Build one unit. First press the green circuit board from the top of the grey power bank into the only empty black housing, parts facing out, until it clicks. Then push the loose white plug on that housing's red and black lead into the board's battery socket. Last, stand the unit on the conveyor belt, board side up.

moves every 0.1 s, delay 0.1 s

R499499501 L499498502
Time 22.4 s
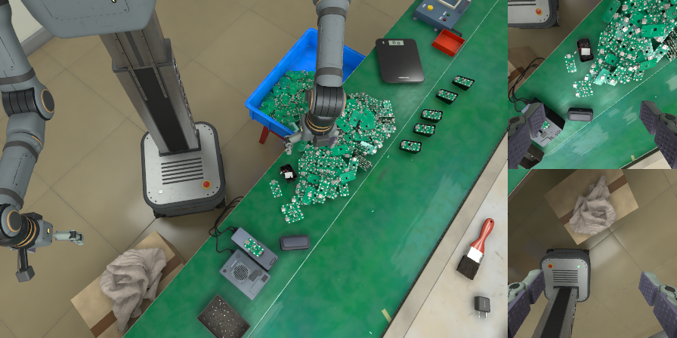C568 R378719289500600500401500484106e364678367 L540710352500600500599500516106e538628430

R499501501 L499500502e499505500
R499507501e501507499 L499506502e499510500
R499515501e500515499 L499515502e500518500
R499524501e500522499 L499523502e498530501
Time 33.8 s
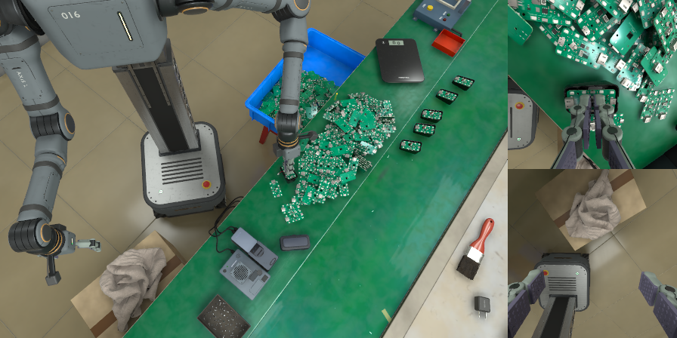C568 R378747289500600500401500484106e364706367 L532771362510596475537473411003e526675447

L500504499
L500504499
hold
hold
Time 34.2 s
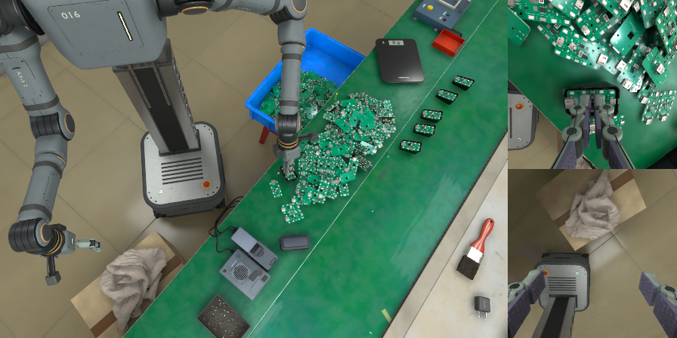C568 R378747289500600500401500484106e364706367 L532773362510596475537473411003e525677447

hold
hold
hold
L499503500
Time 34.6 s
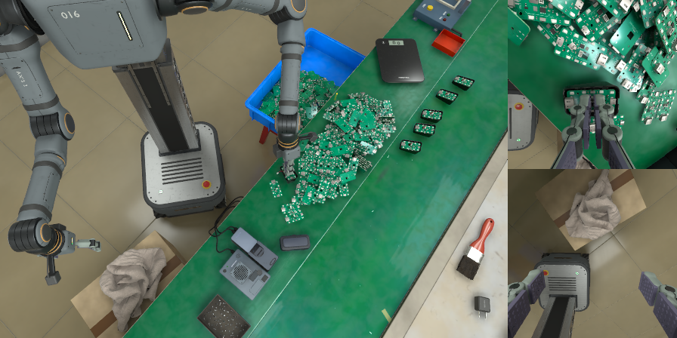C568 R378747289500600500401500484106e364706367 L532773362510596475537473411003e524677447

L499505500
L499506501
hold
hold
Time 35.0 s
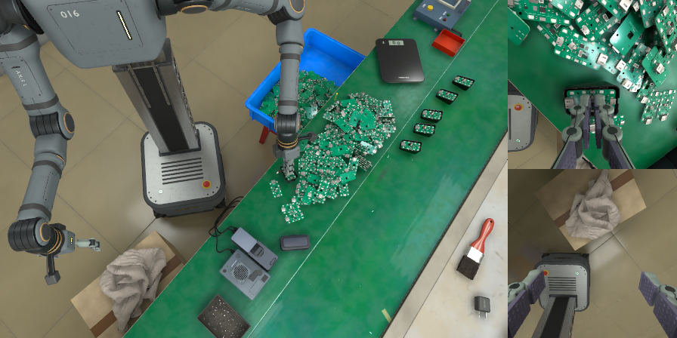C568 R377747289500600500401500484106e364706367 L532773362511596474537472411003e524678447

hold
hold
L499508500
L499510500
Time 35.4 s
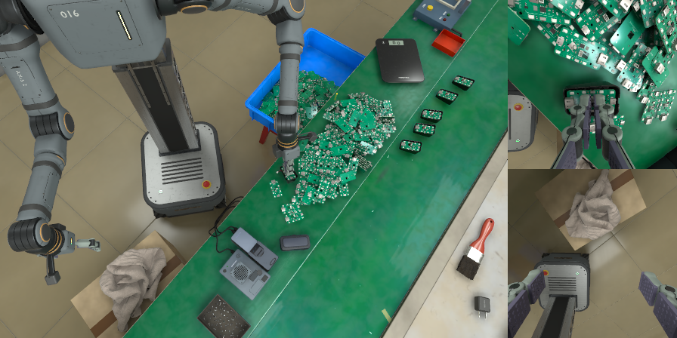C568 R377747289500600500401500484106e364706367 L532773362511596474537472411003e524678447

L499511501
hold
hold
L499510501501500502500
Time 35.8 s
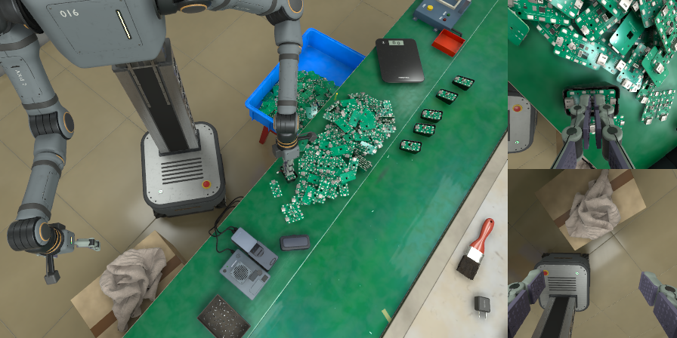C568 R377747289500600500401500484106e364706367 L532773362511596474536471411003e523679447

hold
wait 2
L499508501
L499506501501500502510
L499503501501500502505
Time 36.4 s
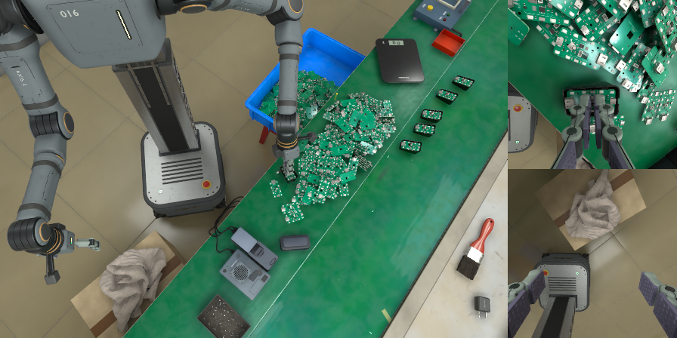C568 R377747289500600500401500484106e364706367 L532773362511596474536472411003e523679447

L499501501
hold
hold
hold
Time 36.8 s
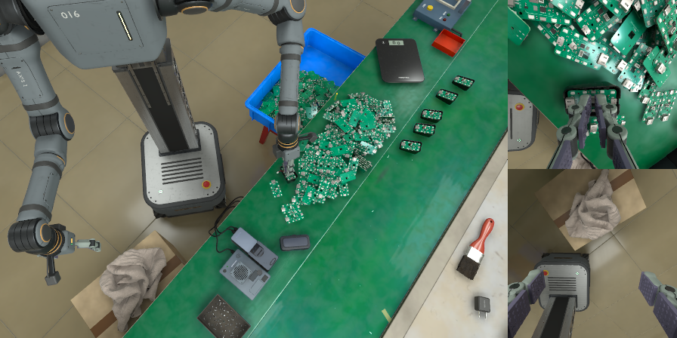C568 R377747289500600500401500484106e364706367 L532773362510596475537473411010e524678447

hold
hold
hold
L499491501
